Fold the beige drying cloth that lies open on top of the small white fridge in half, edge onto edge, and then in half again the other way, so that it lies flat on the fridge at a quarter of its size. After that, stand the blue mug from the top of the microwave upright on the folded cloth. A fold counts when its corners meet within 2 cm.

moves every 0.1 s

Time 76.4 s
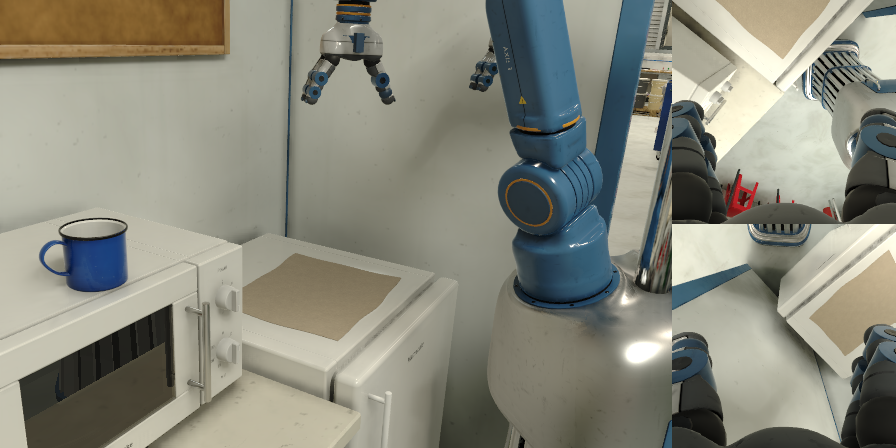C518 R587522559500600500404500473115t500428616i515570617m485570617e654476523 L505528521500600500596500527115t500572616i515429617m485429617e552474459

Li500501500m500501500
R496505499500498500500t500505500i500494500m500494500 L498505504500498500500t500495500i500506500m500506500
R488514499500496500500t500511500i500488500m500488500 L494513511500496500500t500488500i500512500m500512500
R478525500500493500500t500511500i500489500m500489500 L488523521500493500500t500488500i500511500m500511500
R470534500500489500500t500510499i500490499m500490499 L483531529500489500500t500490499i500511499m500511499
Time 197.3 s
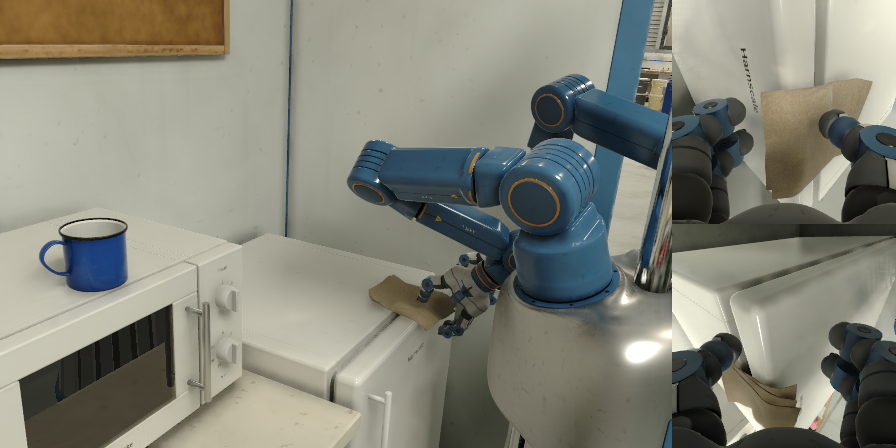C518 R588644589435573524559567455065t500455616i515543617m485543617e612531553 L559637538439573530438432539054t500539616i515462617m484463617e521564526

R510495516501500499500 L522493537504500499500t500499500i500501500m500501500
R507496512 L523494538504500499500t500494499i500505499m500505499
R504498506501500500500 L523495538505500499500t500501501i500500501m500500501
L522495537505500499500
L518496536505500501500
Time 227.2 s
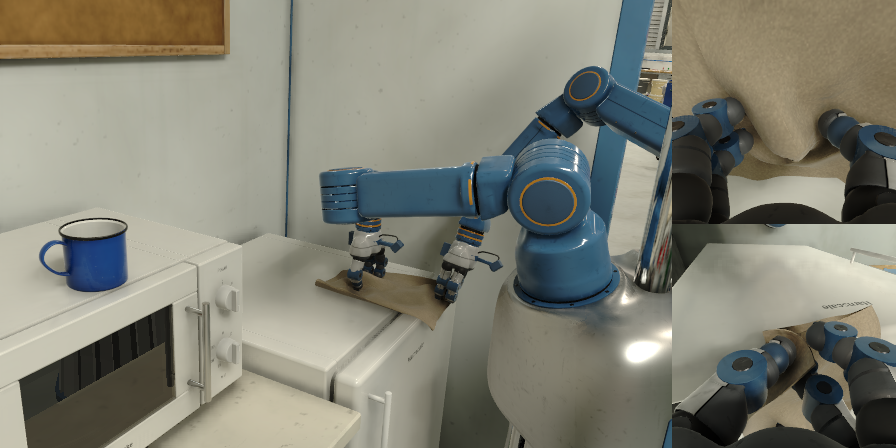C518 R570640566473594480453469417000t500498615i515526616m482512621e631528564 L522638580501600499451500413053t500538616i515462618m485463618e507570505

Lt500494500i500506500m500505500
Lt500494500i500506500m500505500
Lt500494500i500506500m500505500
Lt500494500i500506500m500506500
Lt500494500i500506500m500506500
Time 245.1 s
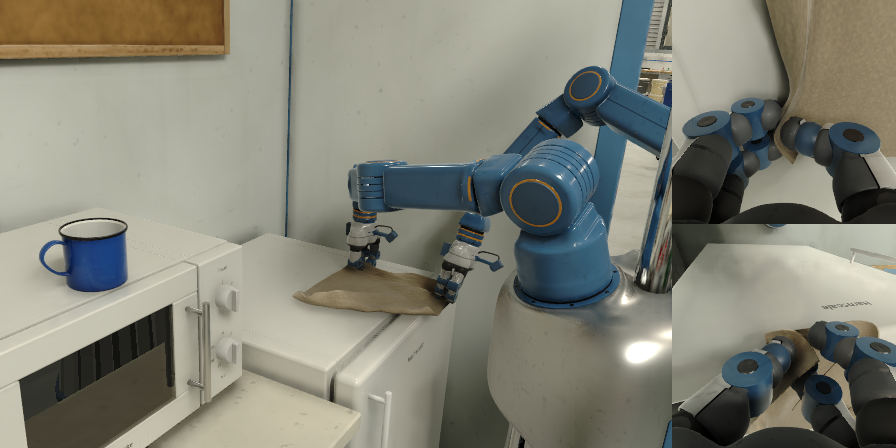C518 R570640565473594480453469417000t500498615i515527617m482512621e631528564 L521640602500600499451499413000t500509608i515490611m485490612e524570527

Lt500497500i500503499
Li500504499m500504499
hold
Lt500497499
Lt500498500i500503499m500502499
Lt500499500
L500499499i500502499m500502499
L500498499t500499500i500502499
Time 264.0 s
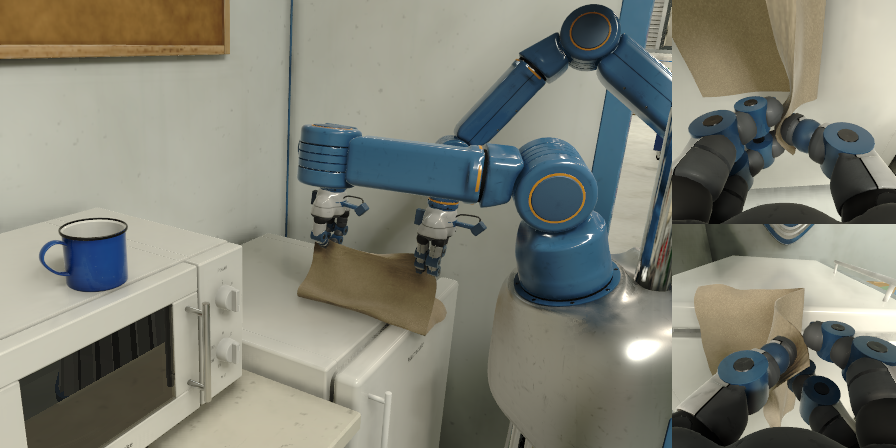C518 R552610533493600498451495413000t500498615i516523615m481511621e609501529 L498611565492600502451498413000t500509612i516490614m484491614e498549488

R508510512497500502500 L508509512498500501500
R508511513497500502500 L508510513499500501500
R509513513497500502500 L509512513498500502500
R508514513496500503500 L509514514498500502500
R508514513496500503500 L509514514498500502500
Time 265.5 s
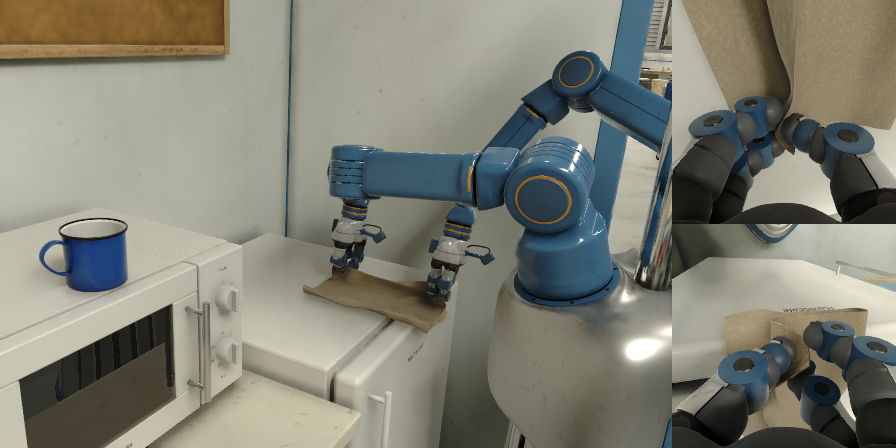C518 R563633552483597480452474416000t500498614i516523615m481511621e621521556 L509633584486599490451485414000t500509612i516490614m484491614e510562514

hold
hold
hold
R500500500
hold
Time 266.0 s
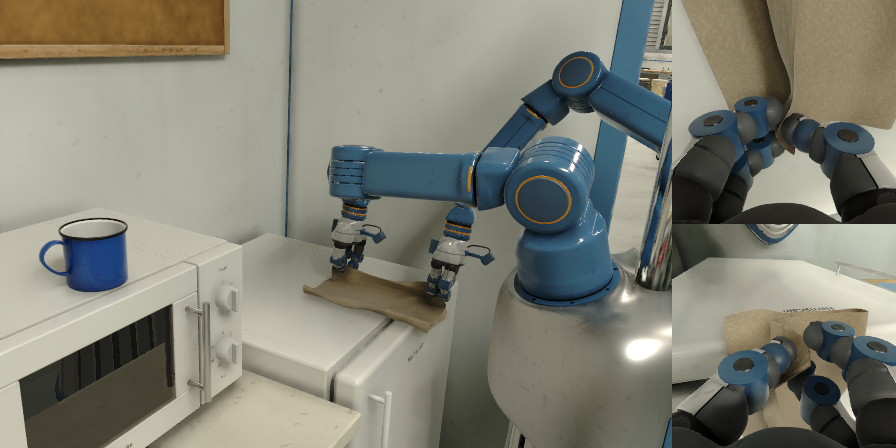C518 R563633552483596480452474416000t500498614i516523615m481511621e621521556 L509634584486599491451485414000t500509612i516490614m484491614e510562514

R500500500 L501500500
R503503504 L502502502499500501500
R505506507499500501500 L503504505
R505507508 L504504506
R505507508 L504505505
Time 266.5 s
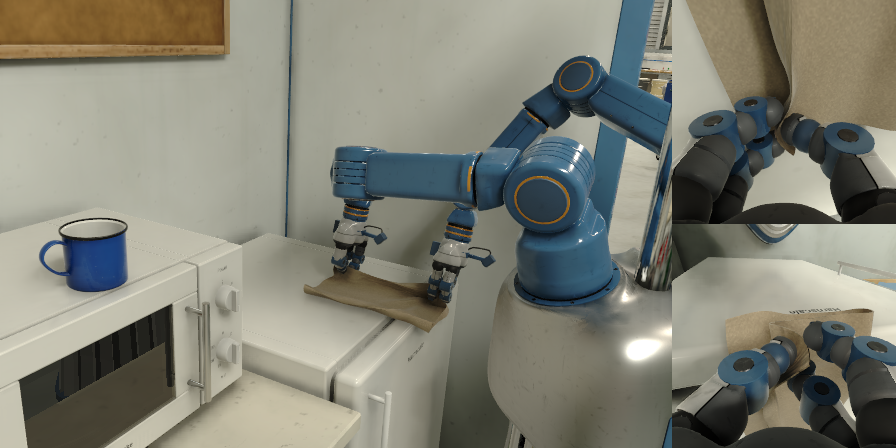C518 R564635555482596479453473416000t500498614i516523615m481511621e623523558 L510635586485598490451484414000t500509612i516490614m484491614e512563516

R505507507499500500500 L503506503e504509505
R504507506 L502506503499500501500
R504508505499500501500 L502505502
R504507505499500501500t500507495 L502504502
hold
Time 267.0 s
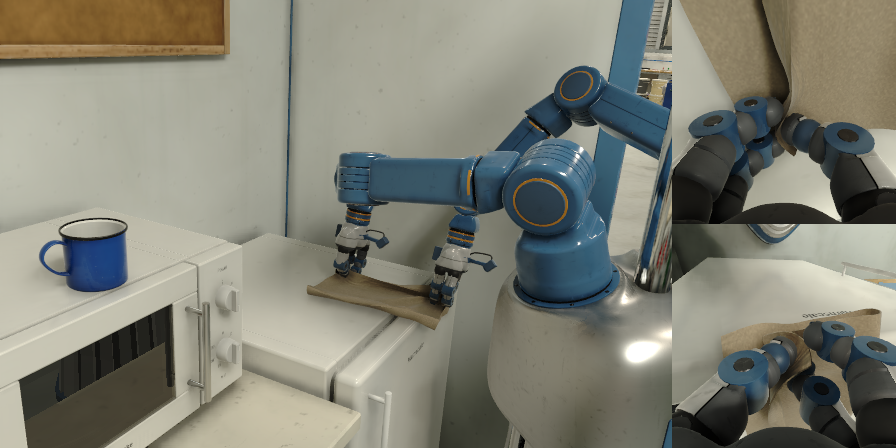C518 R566639558481596478453471416000t500498614i516523615m481510621e625528561 L511638587484598488451482414000t500509612i516490614m484491614e514566518

L500501500
hold
hold
hold
R499492497 L498492496
R497483495501500499500 L496484492501500499500
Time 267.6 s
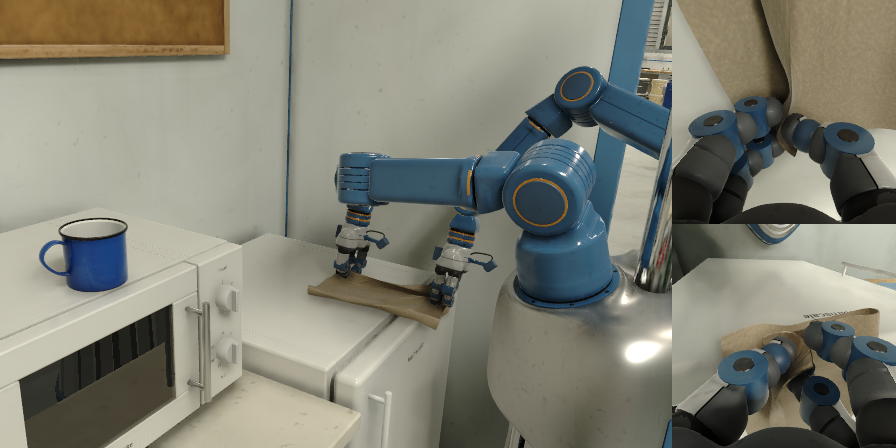C518 R566638558481596477453471417000t500498614i516523615m481510620e626528561 L511637587484598489451482415000t500509612i516490614m484491614e514565518

R496477493502500499500 L494479490
R496476490503500498500 L493477489501500499500
R495475489504500497500 L493476487502500499500
R493475486505500497500 L493475486503500498500
R492474483506500496500 L491475483504499497500
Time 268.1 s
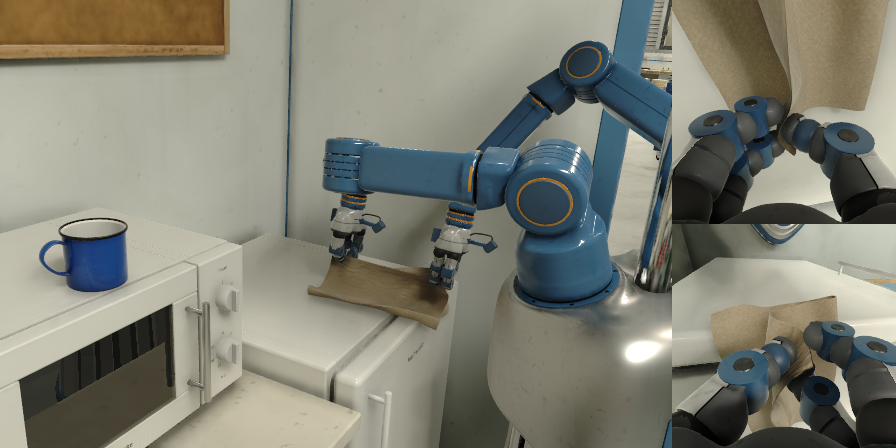C518 R564627554484597483452477415000t500499614i516523615m481510620e622514553 L508626581486599492451486414000t500509612i516490614m484491614e507557509

R491475481506500496500e483473469 L490477481504499497500
R491479480506500496500e483477469 L490479480503500498500
R490482478505500496500 L490482479503500498500
R489485478505500497500 L489486478503500498500
R489487477505500497500 L489488477502500498500e490493472
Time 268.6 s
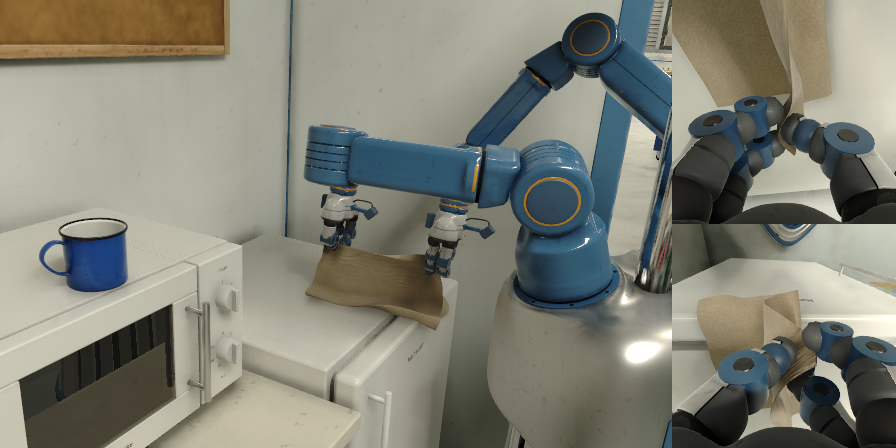C518 R558614542491599495451491413000t500499614i515522615m481510620e614503537 L503614569491600499451495413000t500509612i516490614m484491614e499550493

R489488476505500497500 L488488477502500499500e491496471
R490488477504500497500 L488489478503500499500e492495471
R491490481503500498500 L490491481502500498500
R493494486503500499500 L493493486501500499500
R499500496501500499500 L499499497
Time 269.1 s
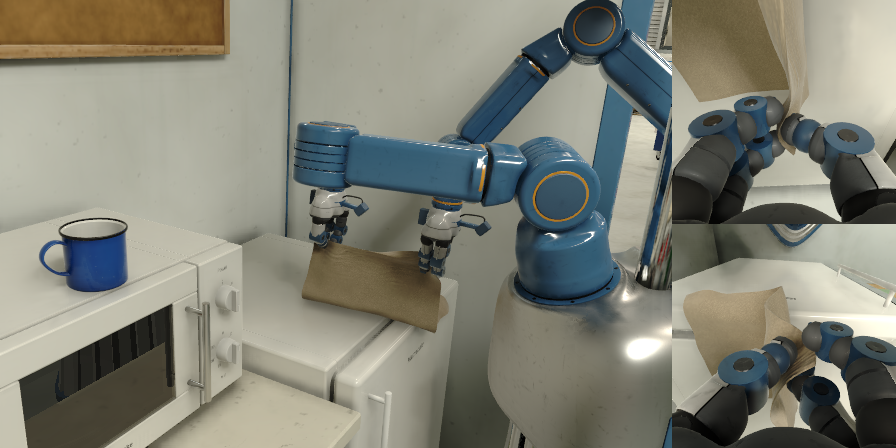C518 R553609530495600502451500413000t500499614i515522615m480510620e608498524 L498609558493600503451499413000t500509612i516490614m484491614e496547479

R503504506499500500500 L504503507
R506506511498500501500 L506505513499500500500
R506507512498500502500 L506506513498500501500
R505507510498500502500 L507505512
R506507510497500501500 L506505512499500501500
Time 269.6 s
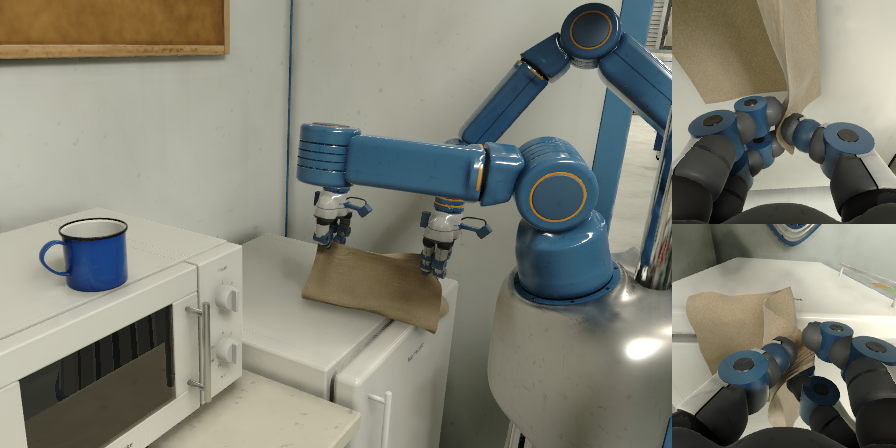C518 R555612535494600500451497413000t500499614i515522615m480510620e610500529 L500611563492600502451498413000t500509612i516490614m484491614e498549486

R506508511497500501500 L506507513498500501500
R506509512497500502500 L507508514
R506511512496500503500 L507510514498500501500
R507512512495500503500 L507512513498500502500
R507513513495500503500 L508514514498500502500
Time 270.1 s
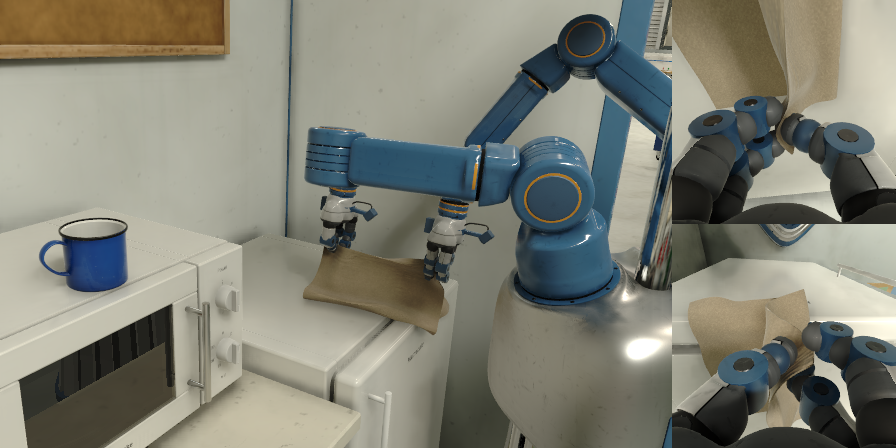C518 R558617541490599493451489413000t500499614i515522615m480510620e614505540 L503616570491600498451494413000t500509612i516490614m484491614e501552496

R507513513495500504500 L507514514498500502500
R506514513494500504500 L507514513498500502500
R506513512493500504500 L507514512498500501500e509511517
R507513511492501505500 L506514511498501501500e509513516
R506513512491501506500 L506514510498501501500
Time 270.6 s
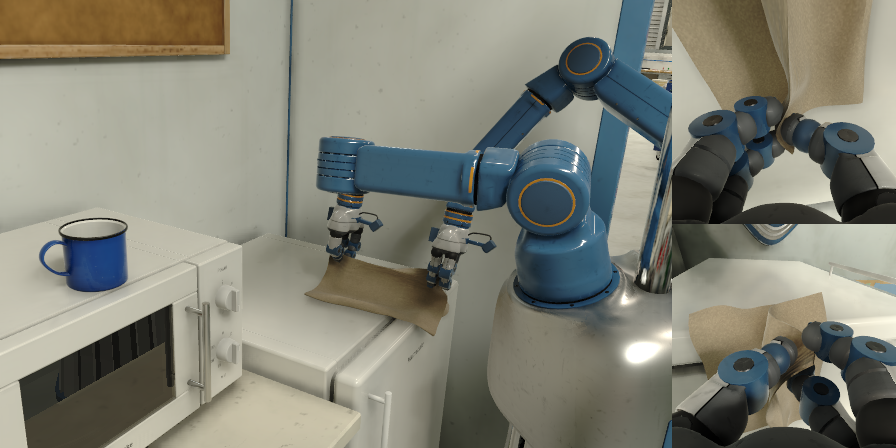C518 R562626549483596479452474416000t500499614i515522615m480510620e622516553 L507625578488599493451488414000t500509612i516490614m484491614e505557506

R505513512490500507500 L505514510499500501500
R506514511490500506500 L505515510499500501500
R506513510491500505500 L505514509499500502500
R505511508492500505500 L504512508499500501500
R503506504 L502507504
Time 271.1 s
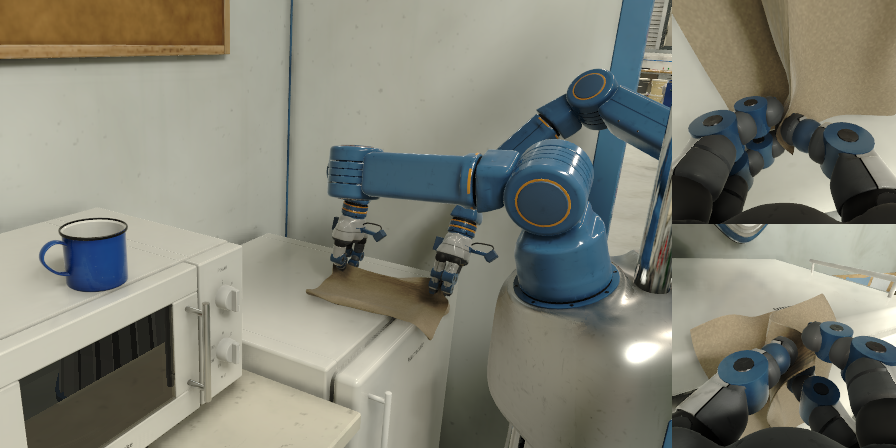C518 R564633555473589463456454423000t500499614i515522615m480510620e634531566 L509633584486599491451485414000t500509612i516490614m484491614e510562514

R501501501499500501500
L500499499
hold
hold
hold
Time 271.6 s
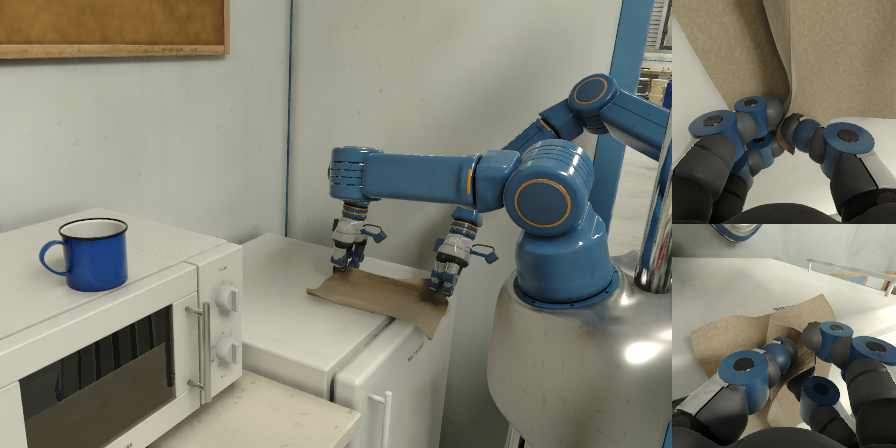C518 R565633556473588462457453423000t500499614i515522615m480510620e635532567 L510634584486599491451485414000t500509612i516490614m484491614e510562514

hold
R503504505491500506500 L501502502499500501500
R506508512481500511500 L503504505
R509510516478500513500 L505506507498500501500
R508508514480500513500 L503505506
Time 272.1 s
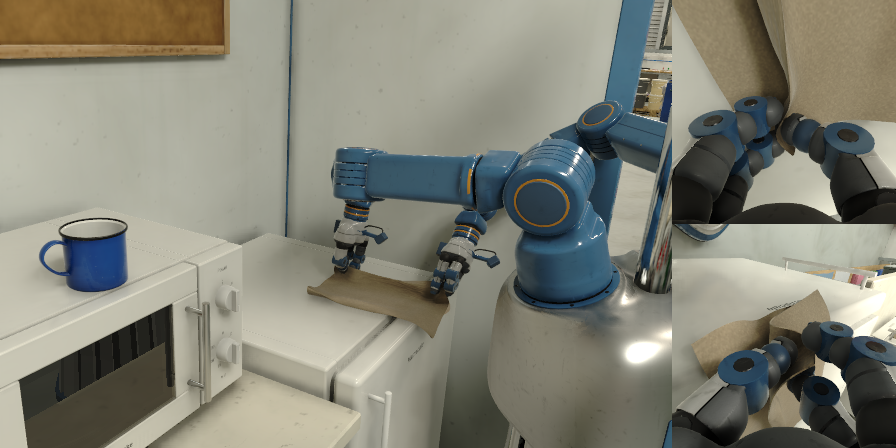C518 R567636560463574443464432436000t500499614i515522615m480510620e646549572 L511635586485598489451483414000t500509612i516490614m484491614e513563517

R504504507488501508500 L501503502
R501501501496501503500
hold
hold
hold
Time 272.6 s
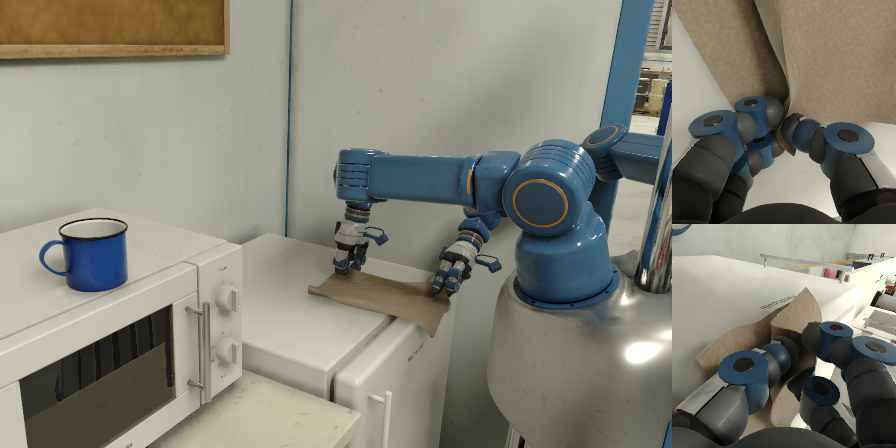C518 R567637562457564436468423444000t500499614i515522615m480510620e649558573 L511636587485598488451482414000t500509612i516490614m484491614e514564518

hold
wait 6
Rt500503498i500500501m504492497 Lt500502500i499499500m500499500
R500499500t500490502i500503502m504503499 Lt500512503i499489502m500489502
R500498500t500478503i500505502m504513498 Lt500520504i499482503m500480503
R500497500t500473502i500506502m504518498 Lt500522504i500479503m500482503
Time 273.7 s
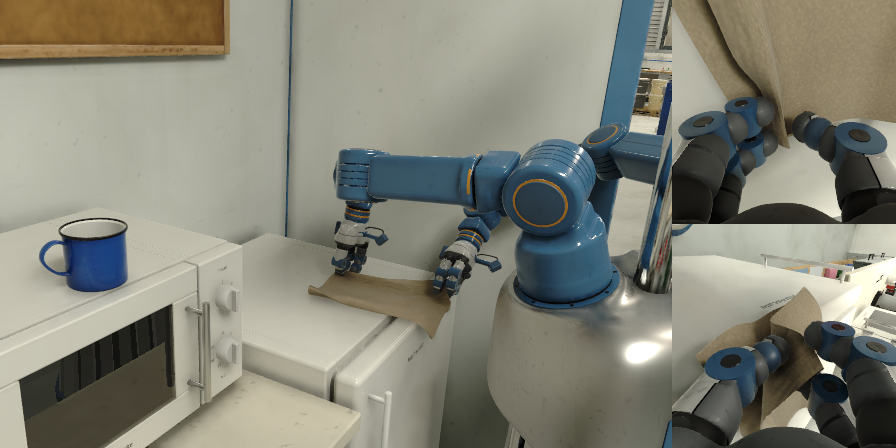C518 R567637562458564436468423444008t500488616i515525616m483513619e649557573 L511636587485598488451482414018t500521615i515481616m484481616e514564518

Rt500477500m503519497 Lm500484502
R501498500m501513499 L500499501
R505498506503499498500 L502498506
R509498512507499496500t500497500 L503498511
R511497516509500494500 L504498514501500500500
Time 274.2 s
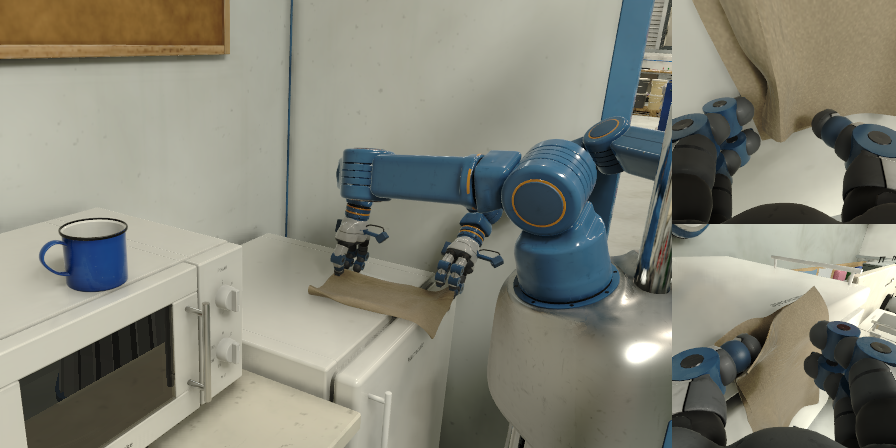C518 R570636566461570440466429439036t500470616i515528617m485528618e650554573 L511636590485598488452482414043t500533616i515468618m484468618e516564521

R511496517509500494500 L504497515
R511495518510500494500 L504495516501500499500
R511492517511500494500 L504491516501500499500
R508482510514500492500 L501482511503500499500
R504472504517500489500 L499472504504500498500
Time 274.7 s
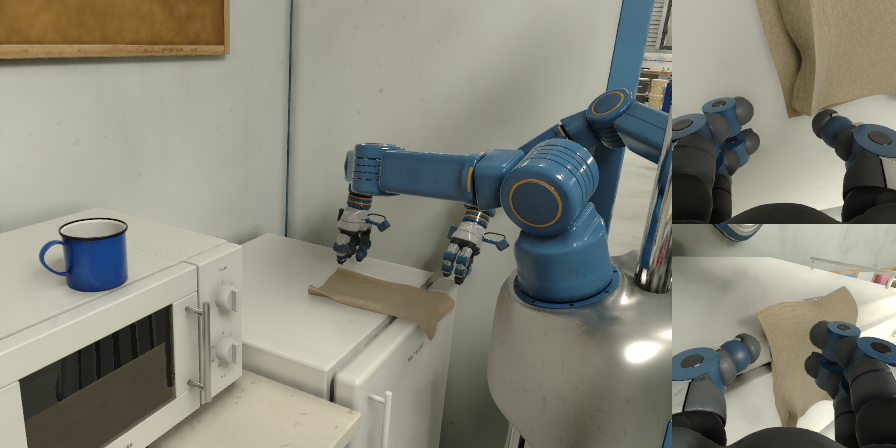C518 R575629574470586459458449425036t500470616i515528617m485529618e648539572 L513629598486599492451486414043t500534616i515468618m484468618e521563526

R500466499520500487500 L496467499504500497500
R499466497520500488500 L495468498504500498500
R500472498516500490500 L497474499504500498500
R501480499512500492500 L499481499
R501489499507500496500 L499489499501500499500
